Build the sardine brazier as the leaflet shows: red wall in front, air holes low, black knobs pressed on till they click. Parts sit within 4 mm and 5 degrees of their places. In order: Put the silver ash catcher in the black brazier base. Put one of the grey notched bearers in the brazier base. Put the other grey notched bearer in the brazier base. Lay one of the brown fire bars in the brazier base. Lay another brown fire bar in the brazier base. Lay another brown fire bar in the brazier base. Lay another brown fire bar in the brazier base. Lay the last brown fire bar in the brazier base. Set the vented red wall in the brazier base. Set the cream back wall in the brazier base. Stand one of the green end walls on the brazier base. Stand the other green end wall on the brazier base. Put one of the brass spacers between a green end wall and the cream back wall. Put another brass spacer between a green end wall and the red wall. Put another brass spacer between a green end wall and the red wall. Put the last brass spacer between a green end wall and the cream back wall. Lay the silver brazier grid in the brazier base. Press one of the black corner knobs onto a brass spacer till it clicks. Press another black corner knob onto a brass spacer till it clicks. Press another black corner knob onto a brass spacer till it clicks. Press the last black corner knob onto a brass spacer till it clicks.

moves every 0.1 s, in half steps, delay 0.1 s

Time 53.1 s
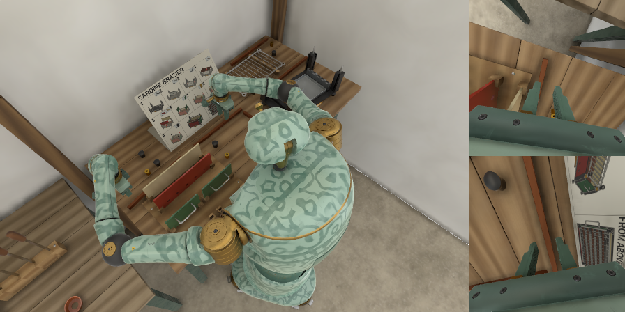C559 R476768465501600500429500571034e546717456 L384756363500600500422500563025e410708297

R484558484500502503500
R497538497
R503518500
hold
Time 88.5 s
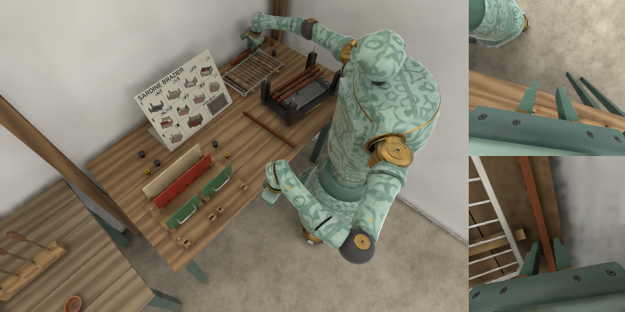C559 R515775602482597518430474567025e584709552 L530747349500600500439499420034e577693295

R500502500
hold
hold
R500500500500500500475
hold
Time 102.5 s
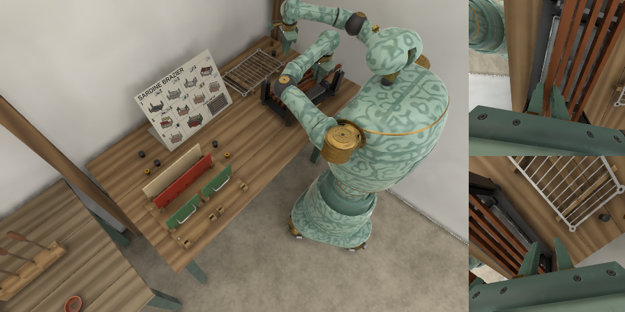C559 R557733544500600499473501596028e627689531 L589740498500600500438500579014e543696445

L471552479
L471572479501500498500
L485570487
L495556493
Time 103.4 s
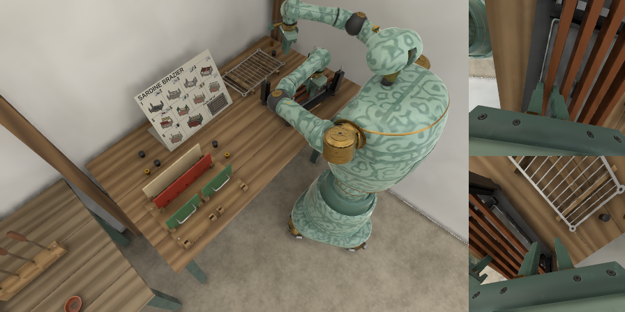C559 R557733544500600499473501596028e627689531 L584758495501600500438500579014e538710440

L501498498
L501500498502500501510
L501500498502500501507
hold
hold
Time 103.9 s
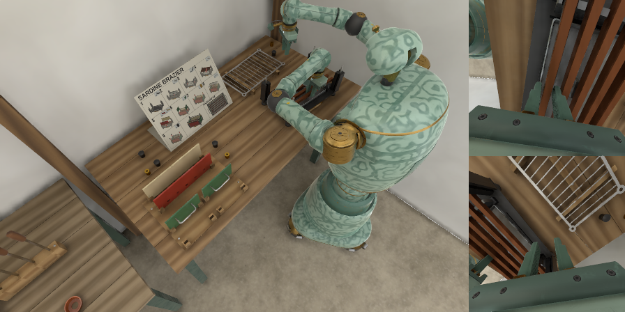C559 R557733544500600499473501596028e627689531 L584758495500600501439499579021e538710440

L500494500
L500470500e499484504
L495446496500496500507e492464504
L470442483500476500500e469454487
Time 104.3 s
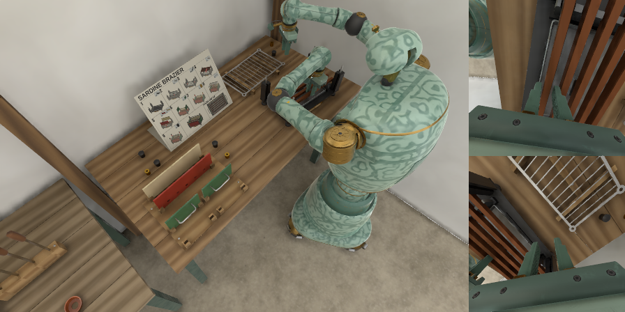C559 R557733544500600499473501596028e627689531 L584753495500600501438499578021e537707441

L438452472500456500500
L411468460498442499500
L399480453498434499500
L391486449500430500500
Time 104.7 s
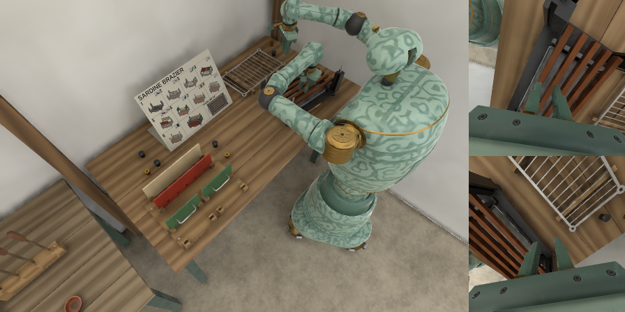C559 R557733544500600499473501596028e627689531 L571746488500600501417499555021e528700435

L390488448499432502500e431478420
L390492448497432500500
L390494448498432499500
L392494445500432500500
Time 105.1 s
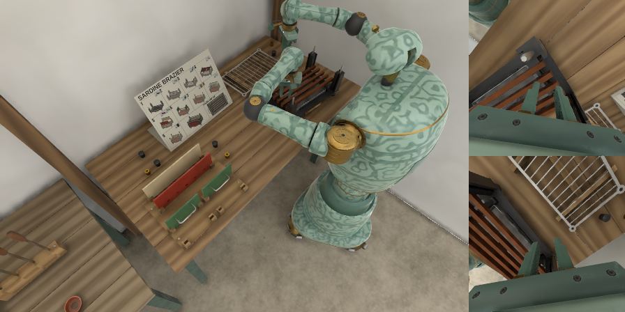C559 R557733544500600499473501596028e627689531 L548744477500600501400500509028e514694418

L394494443499432502500
L396496440499432502500
L398494439500432500500e475492414
L400494436500434500500
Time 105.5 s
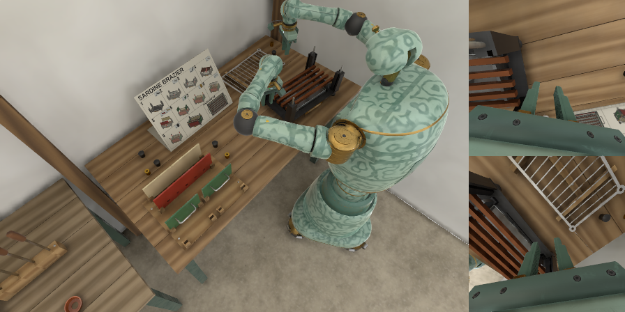C559 R557733544500600499473501596028e627689531 L527743465499600500408500461028e506690400

L401494431500434500500
L405494430499434502500
L406494425499432502500
L410494421500432500500
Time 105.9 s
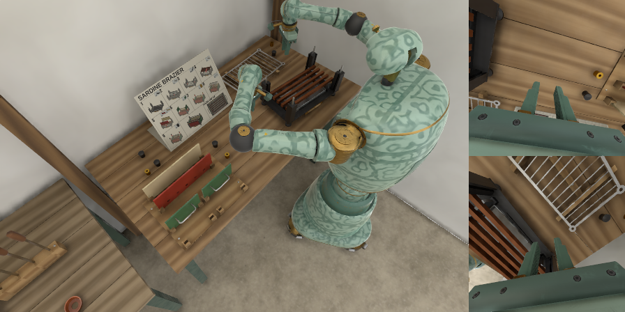C559 R557733544500600499473501596028e627689531 L507742451500600500437500422028e503689382

L413494417500432500500
L415494417500434500500
L418494414497432500500
L420494411497432500500
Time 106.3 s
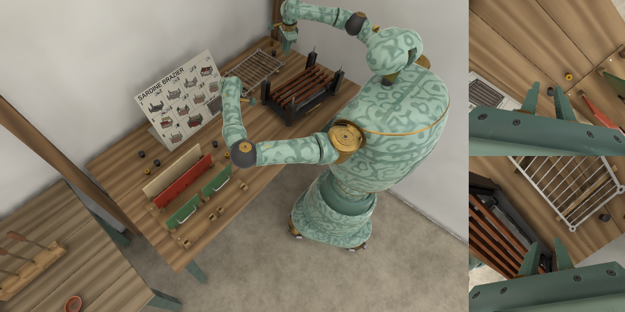C559 R557733544500600499473501596028e627689531 L487741431500600500488500401028e504687362

L422494409500434500500
L422494409502434501500
L423494411499434502500
L423494411499432502500
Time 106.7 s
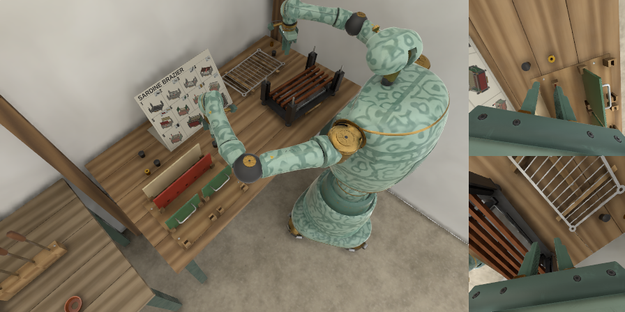C559 R557733544500600499473501596028e627689531 L471740412501600500535500406028e507688351

L426494413499434502500
L434494422500444500500
L449494440500456500500
L473496467499476502500
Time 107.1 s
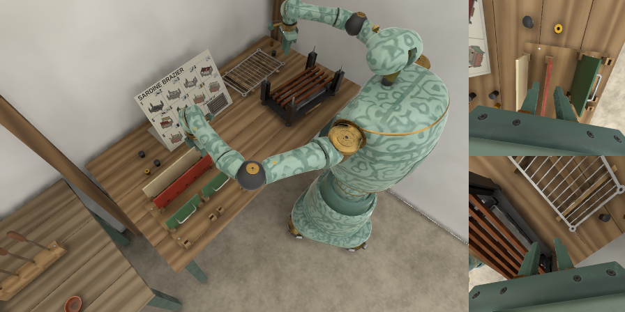C559 R557733544500600499473500596028e627689531 L458739397501600500567499426028e508688347

L490498490499492502500
hold
hold
hold
hold
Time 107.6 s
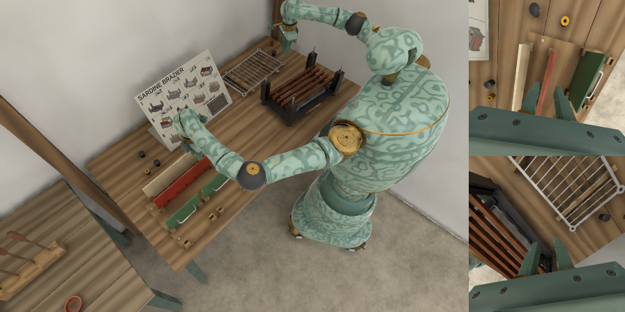C559 R557733544500600499473501596028e627689531 L456739394501600500572499431028e508688347

hold
L502500501
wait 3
L484504479
L463512457
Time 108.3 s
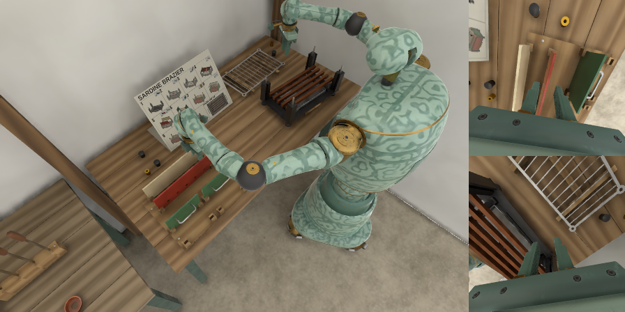C559 R557733544500600499473501596028e627689531 L456739395501600500572499431028e508688347

L443524437502500501500
L435536431
L446552440500502503500
L463562459
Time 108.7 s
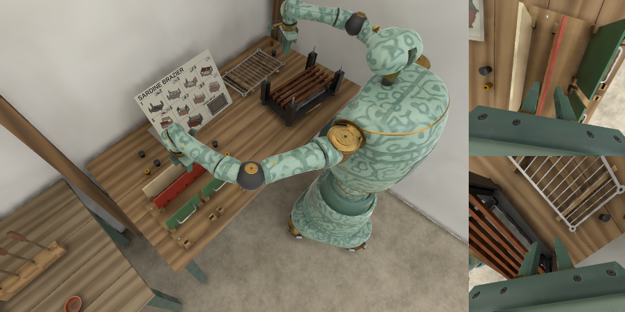C559 R557733544500600499473500596028e627689531 L445746382501600500572500431028e508690348

L481558479
L494546492
L501524498
hold
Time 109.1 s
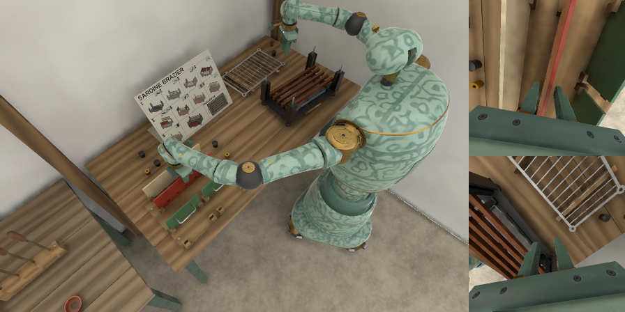C559 R557733544500600499473501596028e627689531 L441757378500600500572500430028e507695350

hold
hold
L500500500500500500472
hold
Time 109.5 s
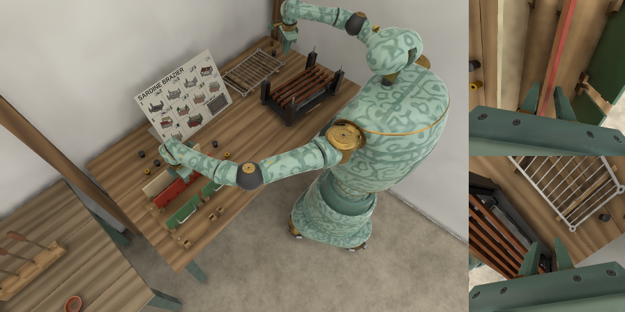C559 R557733544500600499473501596028e627689531 L441757378500600500572500430007e507695350

hold
hold
R502502494 L500496500
R507512472 L500480500
R513522446500502500500 L500460500
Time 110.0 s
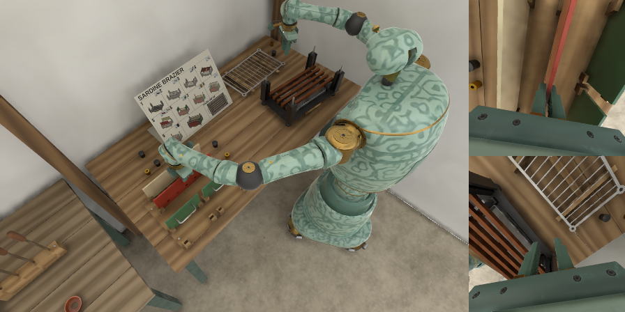C559 R557734543500600500473500596028e628690532 L441757378500600500572500430006e507695350

R518526434 L502430501
R518524437 L506410502500502503500
R515516460500500500500 L512390507502516501500
R507506485 L521388515502532501500
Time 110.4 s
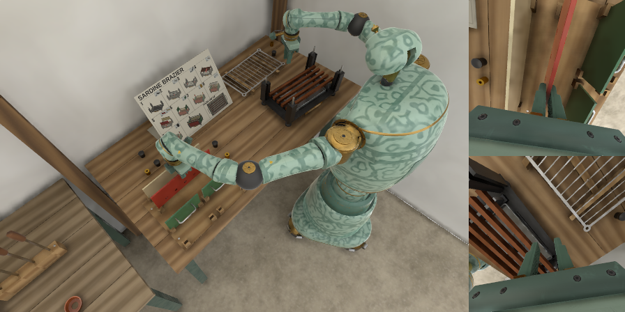C559 R559739532500600500474500596028e631691533 L441747378500600499572499430006e507692349

R504500498 L549396535502548501500
L578408554500558503500
L597424567502564501500
L605438574502564501500e510484475
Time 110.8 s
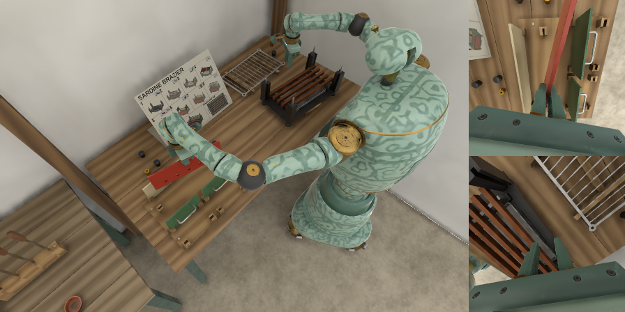C559 R560740530500600500474500596028e632692533 L450729384500600499547499412006e509687346

L611454576503564500500e507486488
L613462577501564498500e503488497
L614466576500566500500e497488510
L615468577500566500500e496486520
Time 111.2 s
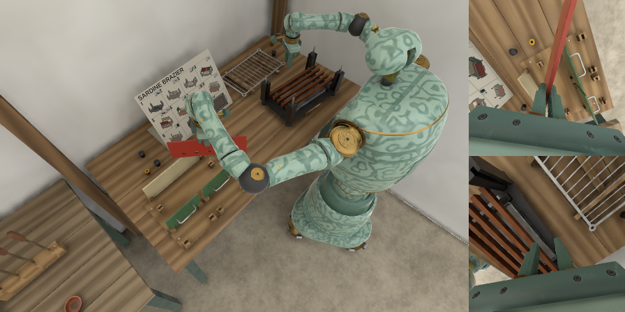C559 R560740530500600500474500596028e632692533 L474720401500600500497500400006e510684344

L617470578500564500500e490480531
L615470577500564500500e487478541
L615470577500564500500e486472551
L615470577501564498500e485470565
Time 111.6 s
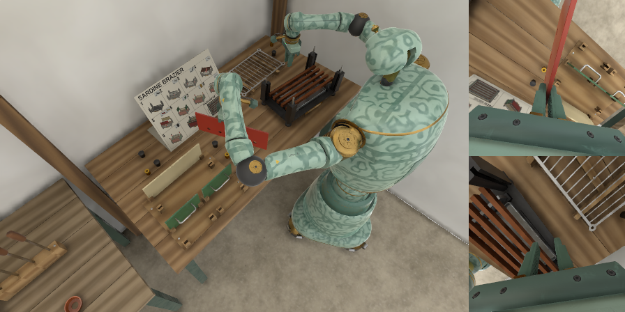C559 R560740530500600500474500596028e632692534 L494717415500600500458500409006e508681349

L615470577501564498500e487466575
L617470575500566500500
L617470575500564500500
L617472575500564500500
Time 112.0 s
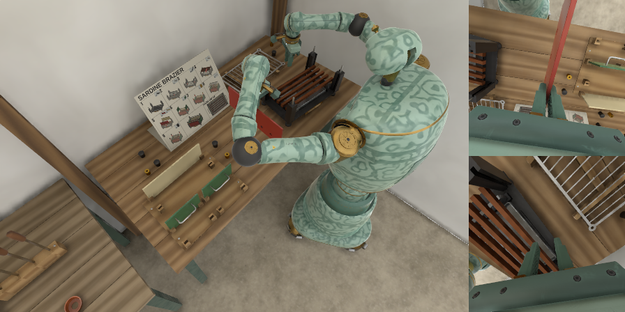C559 R560740530500600500474500596028e632692533 L516713431500600500421500438006e505676364

L617472575500564500500
L617472575500564500500
L615470574500562500500e527476621
L616472573500564500500e537490629
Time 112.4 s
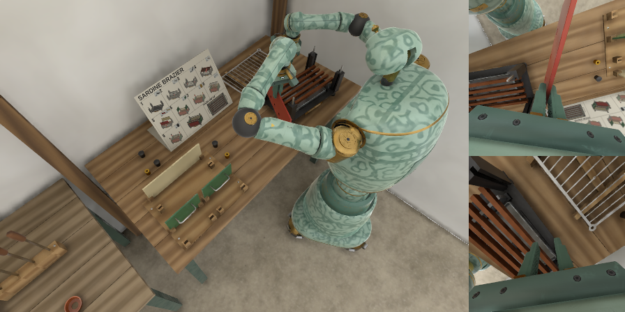C559 R560740530500600500474500596028e632692533 L541708450500600499401500485006e508669393

L615472571500564500500e547494625
L615474574500564500500e558490621
L617474575501564498500e574492618
L616478573503562500500e581498609
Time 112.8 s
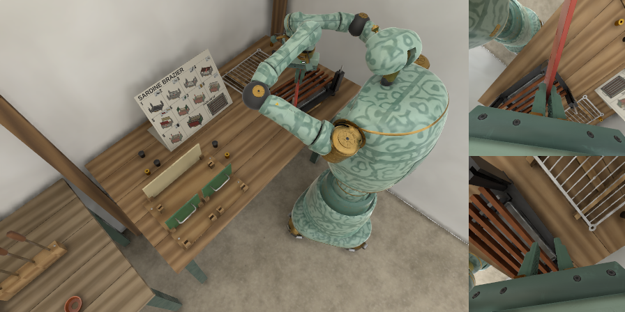C559 R560740530500600500474500596028e632692534 L561705463500600499403500526006e516669413

L616484573502562501500e592506605
L612494569500562500500e594502588
L592526555500552500500e575520567
L562556538500538500500e547550549
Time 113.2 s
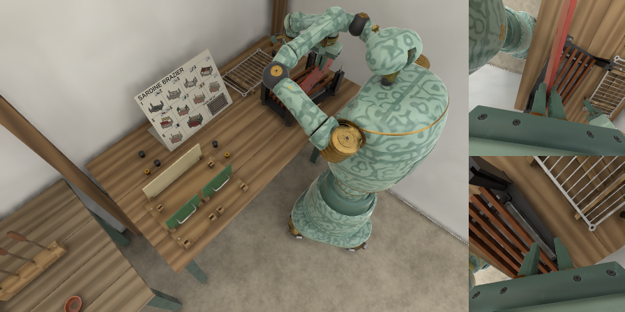C559 R560740531500600500474500596028e632692533 L584703479500600500425500566006e533670435

L532564518500522500500e523560532
L512554505500508500500e504550514
L503528497e497524503
L501504496e498502499
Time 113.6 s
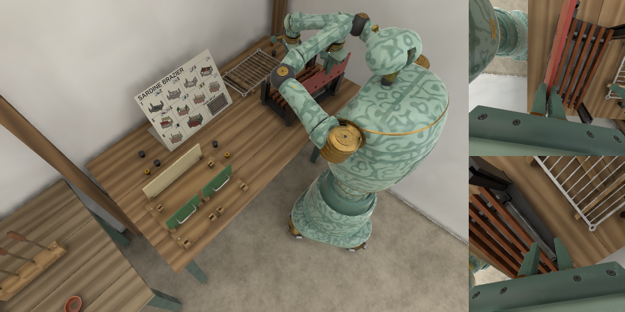C559 R560740531500600500474500596028e632692534 L592717485500600500438500579006e539682442

Le500496500
Le500496500
hold
hold
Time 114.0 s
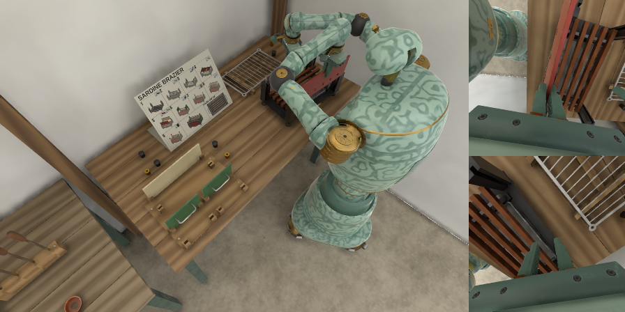C559 R560740530500600500474500596028e632692534 L592719485500600500438500578006e539683442

L503490497
R501496496 L504490495
R501496496 L502490494
hold
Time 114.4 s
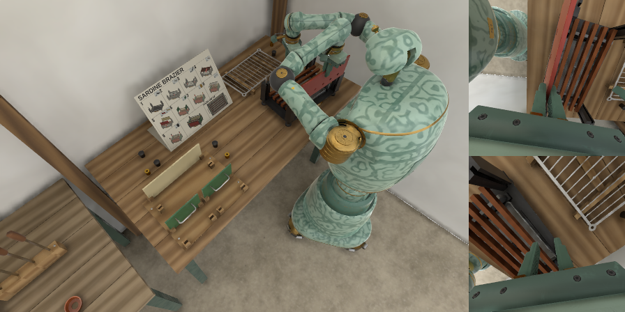C559 R560740530500600500474500596028e632692534 L592718485500600500438500578006e539683442

hold
hold
hold
L499492502
L496494505
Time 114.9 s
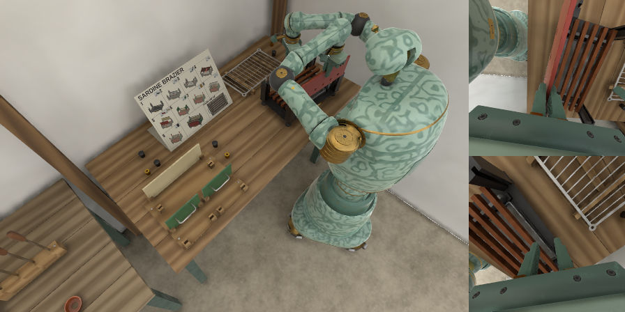C559 R560739530500600500474500596028e632692534 L592718485500600500438500578006e539683442

L495496509
L495496509
L496494507
L495494506
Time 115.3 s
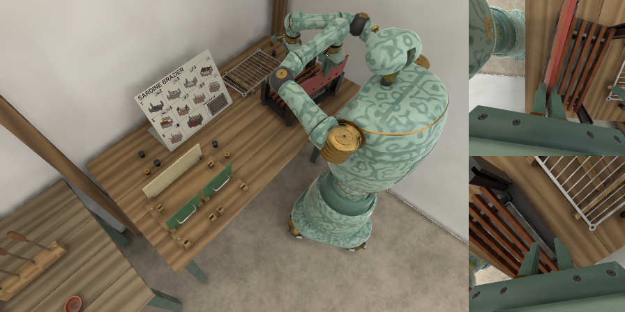C559 R560739530500600500474500596028e632692534 L591719487500600500438500578006e539684442

L496496505
L497498503
L500500500
L501502498
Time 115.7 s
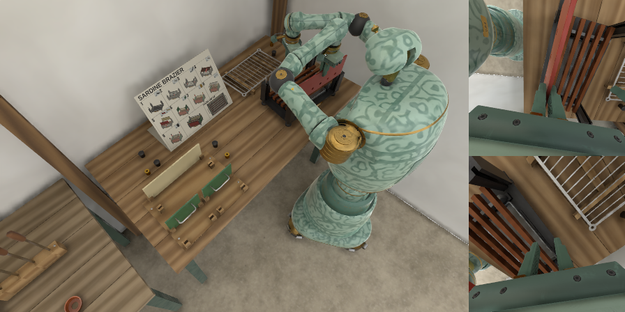C559 R560739530500600500474500596028e632692534 L590721488500600500438500578006e539685443

L503502497
L501502498
hold
hold
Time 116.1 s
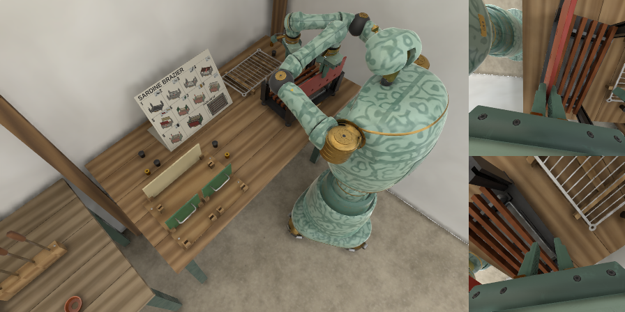C559 R560739530500600500474500596028e632692534 L590723488500600500438500578006e539687443

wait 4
L500490497
hold
hold
hold
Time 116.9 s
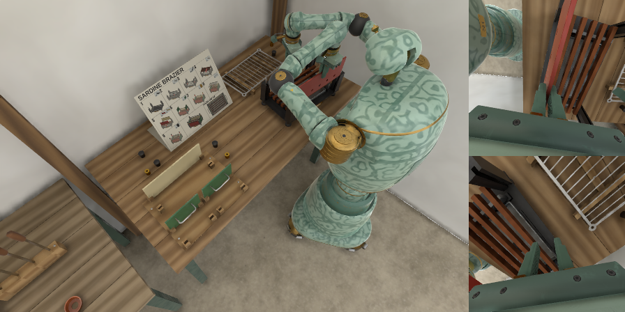C559 R560739530500600500474500596028e632692534 L590723488500600500438500578006e539687443

L501520498
L501548498
L500570497500500500500
R501498498 L500574497
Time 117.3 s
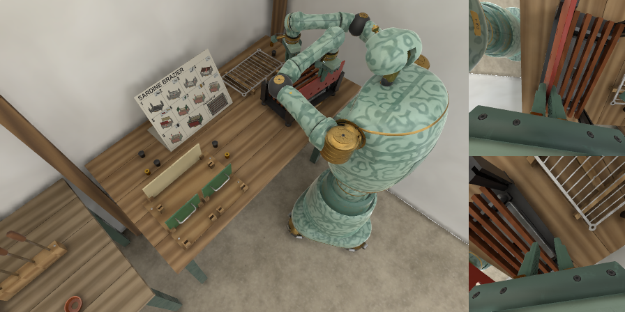C559 R560739530500600500474500596028e632692534 L590731488500600500438500578006e538692443

L501574496e504574493
L503564497e506568492
L503544497e505544494
L503522497e501520496
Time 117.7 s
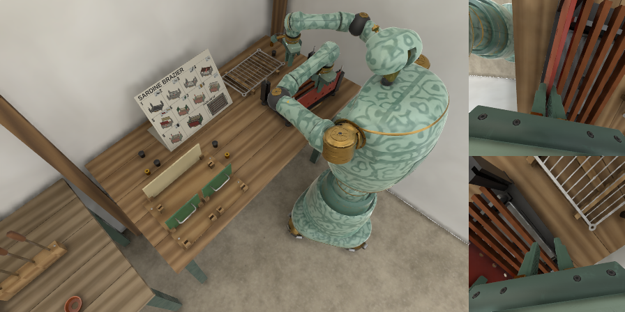C559 R560739530500600500474500596028e632692534 L590748488500600500438500578006e539710441

L503502497e500506497
L503494497e498496499
Le497496500
Le497496500
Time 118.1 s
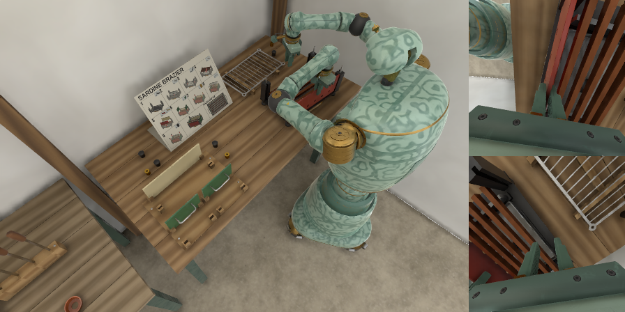C559 R560739530500600500474500596028e632692534 L590749488500600500438500578006e539711441

Le497496500
hold
hold
L501498498
L501510498500500500514
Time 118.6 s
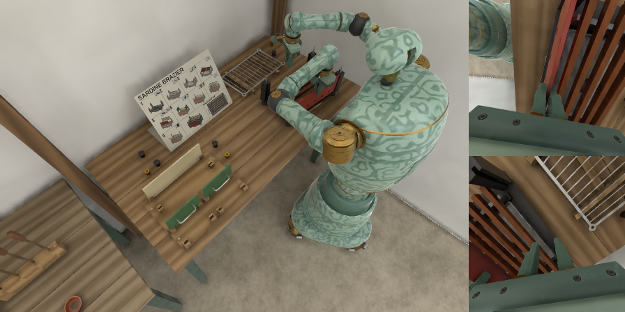C559 R560739530500600500474500596028e632692534 L590749488500600500438500578006e539711441

hold
hold
hold
R501494498 L501496498
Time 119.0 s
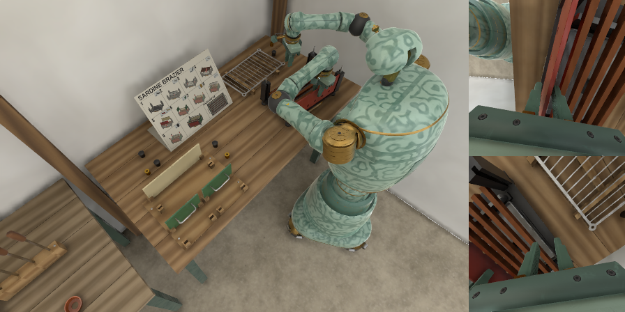C559 R560739530500600500474500596028e632692534 L590751488500600500438500578020e539712441

R501478498 L501484498
R501460498 L501468498
R503440500 L501450498
R503430500 L499440494500500500524
